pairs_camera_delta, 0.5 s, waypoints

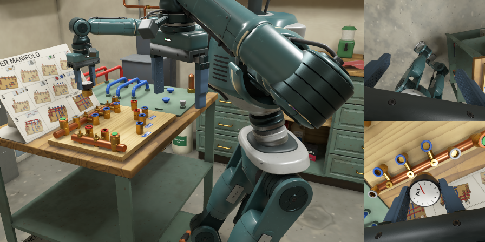R -354 -136 1305, 1 92 38, -62 31 -72, 49. L -7 -52 680, 0 93 38, -67 -28 69, 110. Base. Camera 1399, 0 -92 -39

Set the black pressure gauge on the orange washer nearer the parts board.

R: position x=-45 y=+54 z=-93 rotation rx=-0.4 ry=-16.5 rz=-6.9 grip=-5 | L: position x=+0 y=+0 z=+0 | base forward=+0 left=+0 turn_left=+0.0
